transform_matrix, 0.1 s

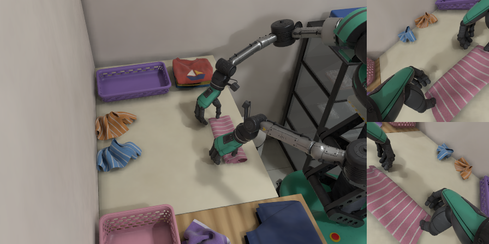R 603 -218 784, -19 11 -97, 97 20 -17, 40, tips 15 19 124, 21 74 125, 4 74 125, -13 75 122, -28 76 110. L 601 -19 789, -18 -11 -98, -96 23 15, 39, tips 15 -20 125, 21 -74 125, 4 -74 125, -13 -75 122, -27 -77 109. Base. Camera 926 780 1772, -15 -70 -69, -98 20 0
right matrix: -0.172 0.966 -0.193 0.603 0.974 0.196 0.111 -0.218 0.145 -0.169 -0.975 0.784; gripper: 0.040; thumb: 0.015 0.019 0.124; index: 0.021 0.074 0.125; middle: 0.004 0.074 0.125; ring: -0.013 0.075 0.122; little: -0.028 0.076 0.110
left matrix: -0.209 -0.961 -0.178 0.601 -0.967 0.231 -0.108 -0.019 0.145 0.150 -0.978 0.789; gripper: 0.039; thumb: 0.015 -0.020 0.125; index: 0.021 -0.074 0.125; middle: 0.004 -0.074 0.125; ring: -0.013 -0.075 0.122; little: -0.027 -0.077 0.109
base: 0.000 0.000 0.000

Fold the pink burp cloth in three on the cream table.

right matrix: -0.172 0.966 -0.194 0.601 0.974 0.196 0.111 -0.218 0.145 -0.170 -0.975 0.796
left matrix: -0.212 -0.961 -0.180 0.600 -0.967 0.232 -0.104 -0.019 0.141 0.152 -0.978 0.801; gripper: 0.040; middle: 0.004 -0.075 0.125
